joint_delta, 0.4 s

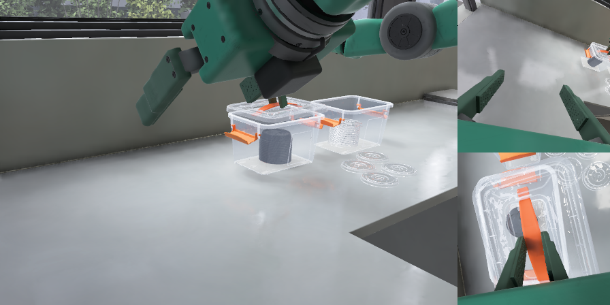R joints 41 20 42 34 19 -121 131, 387 -691 1073, -26 -27 -93, -73 68 1, 26. L joints -1 -43 81 76 69 -93 166, 495 75 1241, 49 -65 -59, -76 -65 8, 104. Torso joints 501. Base. Camera 448 476 1321, 6 -95 -31, -100 -7 3

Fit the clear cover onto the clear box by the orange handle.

R525607424428473548514493 L500501500499500499501500 B500500500
